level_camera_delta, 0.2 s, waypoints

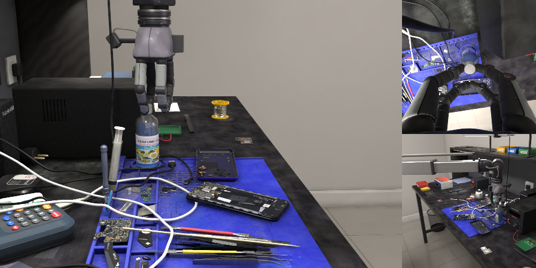R -83 183 834, 0 100 0, 13 0 99, 14, tips 19 -13 146, 18 17 146, -18 6 143, -18 -4 143. Camera 1087, 0 27 96, 100 -1 0

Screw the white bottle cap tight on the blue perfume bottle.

R500500500500500500486t500530482i500458472m500466474r500534474
